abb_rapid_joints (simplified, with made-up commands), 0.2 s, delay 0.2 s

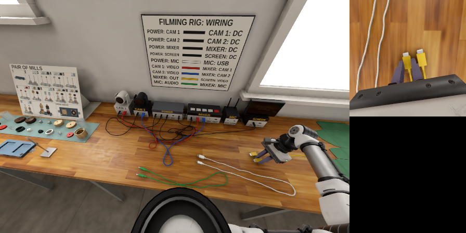R joints 91 84 -93 77 102 -95 -118, 587 -407 865, -8 33 -94, 97 24 0, 19. Torso joints 670. Base. Camera 251 10 1465, 71 8 -70, 12 -99 0
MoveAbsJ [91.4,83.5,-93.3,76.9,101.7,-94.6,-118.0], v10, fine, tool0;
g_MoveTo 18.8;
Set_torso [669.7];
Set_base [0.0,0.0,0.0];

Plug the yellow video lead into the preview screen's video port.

MoveAbsJ [91.5,86.3,-90.2,77.7,103.8,-98.2,-115.4], v200, fine, tool0;
g_MoveTo 0.2;
Set_base [-0.1,0.0,0.0];
